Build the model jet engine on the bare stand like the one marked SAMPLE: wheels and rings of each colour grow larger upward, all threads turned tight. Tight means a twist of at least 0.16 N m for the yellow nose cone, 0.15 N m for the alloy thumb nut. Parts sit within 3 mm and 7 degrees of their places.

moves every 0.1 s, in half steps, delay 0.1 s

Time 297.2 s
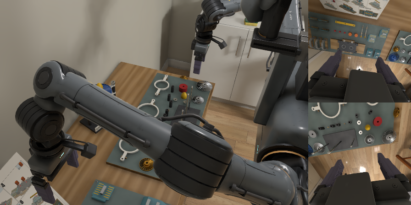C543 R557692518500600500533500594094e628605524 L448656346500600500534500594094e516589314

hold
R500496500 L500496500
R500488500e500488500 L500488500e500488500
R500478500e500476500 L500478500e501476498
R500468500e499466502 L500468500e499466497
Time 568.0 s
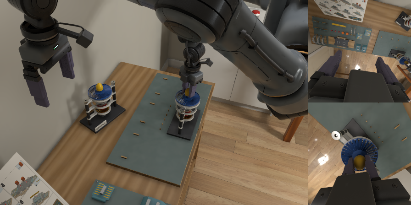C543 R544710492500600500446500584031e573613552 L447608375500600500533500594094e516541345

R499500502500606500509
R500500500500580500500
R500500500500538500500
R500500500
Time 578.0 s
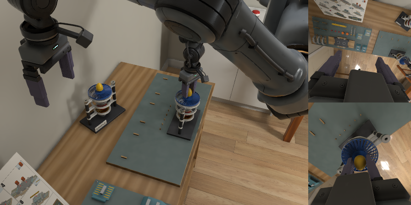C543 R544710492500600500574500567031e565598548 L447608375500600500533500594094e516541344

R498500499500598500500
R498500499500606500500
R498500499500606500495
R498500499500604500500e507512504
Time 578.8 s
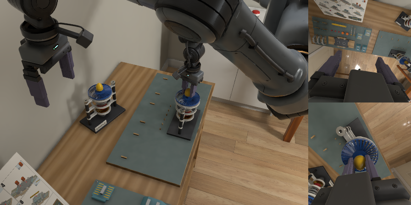C543 R544710492500600500569500427031e568605551 L447608375500600500533500594094e516541344

R498500499500604500500
R498500499500604500500
R496500499499604502500
R498500499499604502500e509510505
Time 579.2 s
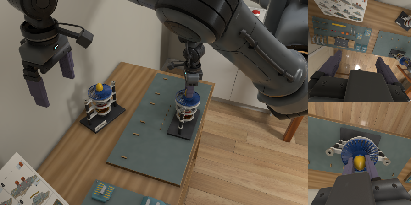C543 R544711492500600500495500400031e570608552 L447608375500600500533500594094e516541345

R497500501500604500500
R497500501500604500500
R497500501499606502500
R497500501500604500500e506510502
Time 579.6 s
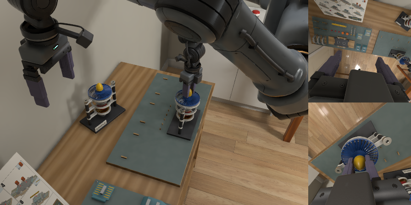C543 R544711491500600500424500435031e572611552 L447608375500600500533500594094e516541344

R497500501500604500500
R497500501500604500500
R497500501500606500500e504508501
R499500502500606500500
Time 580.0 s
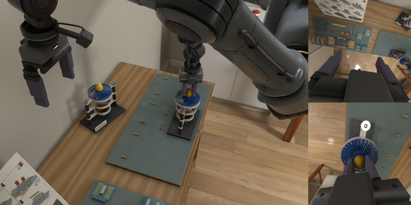C543 R544711491500600500400500510031e573614552 L447608375500600500533500594094e516541344

R499500502500604500500
R499500502500604500500e496492499
R499500502500604500500
R499500502500604500510e502502501
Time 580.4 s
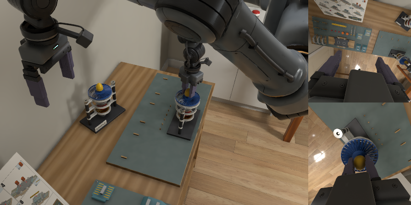C543 R544711491500600500438500579031e574614552 L447608375500600500533500594094e516541345

R499500502500604500509
R499500502500598500500
R500500500500560500500e500502500
hold
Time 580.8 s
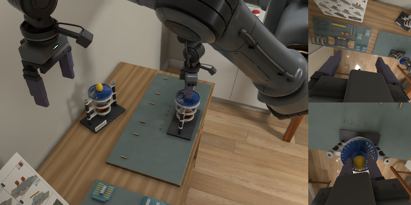C543 R544711492500600500507500600041e575616553 L447608375500600500533500594094e516541344

R500498500500502500500
R502500501
hold
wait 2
R500500500500454500500
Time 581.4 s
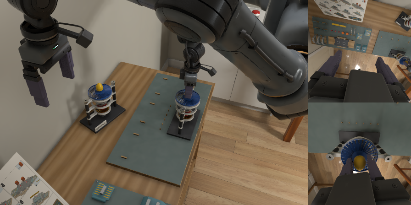C543 R544711492500600500511500599040e574615553 L447608375500600500533500594094e516541345

R500500500500410500500
R500500500500398500500
R501500498500396500500e491484497
R499498497500396500500
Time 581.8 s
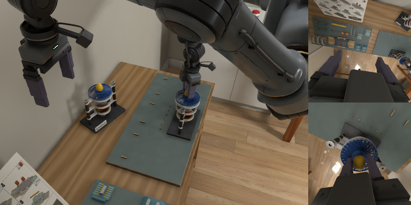C543 R544711492500600500458500591040e574614553 L447608375500600500533500594094e516541345

R500498500500396500500
R500500500500396500500
R500502500500396500500e492488497
R499500502500396500500
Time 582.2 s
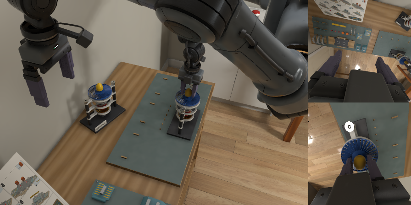C543 R544711491500600500405500532040e572612552 L447608375500600500533500594094e515541344

R499498502500396500500
R501500498499396502500e492482497
R501500498499396502500
R500500500500396500500
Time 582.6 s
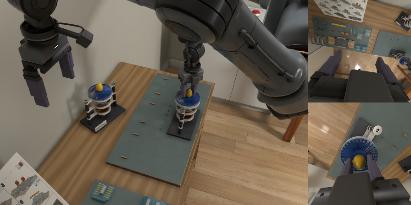C543 R544711492500600500411500454040e571608552 L447608375500600500533500594094e516541345

R500500500500396500500
R500500500500396500500
R500500500500396500500e489482494
R497500501500396500500
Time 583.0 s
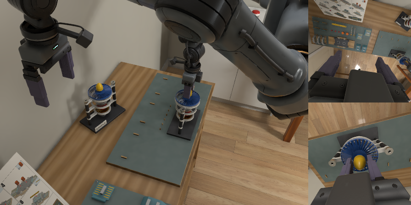C543 R544711491500600499472500404040e569606551 L447608375500600500533500594094e516541345

R500500500500394500500
R502500501500396500500
R500500500499396502500e493484496
R500500500499396502500
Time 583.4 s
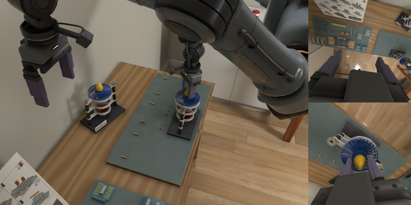C543 R544711492501600500550500414040e567602550 L447608375500600500533500594094e515541344

R500498500500396500500
R498498499500396500500e500500500
R500500500500396500500
R502502501500396500500
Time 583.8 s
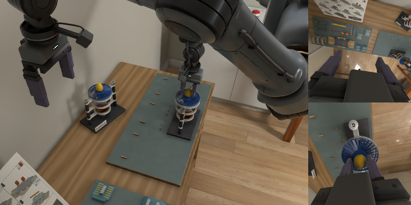C543 R544710492500600500597500477040e566600549 L447608375500600500533500594094e516541345

R498500499500396500486
R500500500500396500500
R500500500500410500500
R502500501500486500500
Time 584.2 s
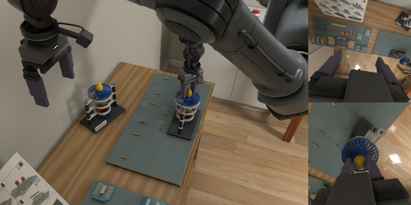C543 R544711492500600500584500554037e564598548 L447608375500600500533500594094e516541345

R498500499500566500500e503506503
R498500499500598500500
R498500499500604500494
R498500499500606500500
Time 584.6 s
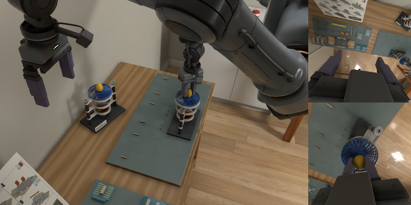C543 R544711492501600500595500530031e565599549 L447608375500600500533500594094e516541344

R498500499500604500500e509516505
R498500499500604500500
R498500499500604500500
R498500499500604500500e507512504
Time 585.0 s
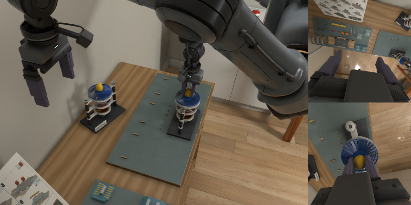C543 R544711492500600500587500451031e568603550 L447608375500600500533500594094e516541344

R498500499500604500500
R498500499500604500500
R498500499500606500500e507512504
R498500499500606500500
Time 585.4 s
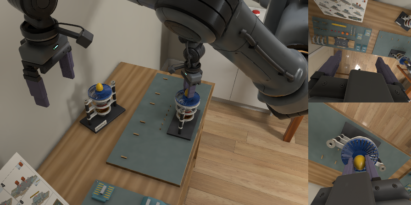C543 R544711492500600500526500403031e569606551 L447608375500600500533500594094e515541344

R498500499500604500500
R498500499499604502500
R498500499499604502500e507508504
R497500501500604500500
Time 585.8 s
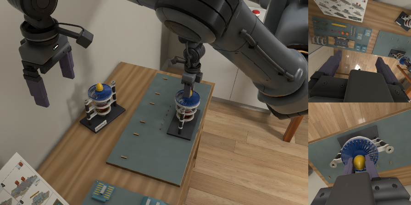C543 R544711492500600500447500415031e571610552 L447608375500600500533500594094e515541344

R497500501500604500500
R497500501499606502500
R497500501499604502500e508510503
R497500501500604500500
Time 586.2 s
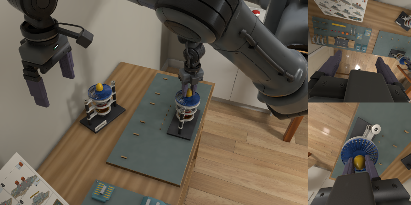C543 R544711492500600500402500480031e573612552 L447608375500600500533500594094e516541344

R497500501499604502500
R497500501499604502500e508508503
R499500502500606500500
R497500501500606500500e496494499
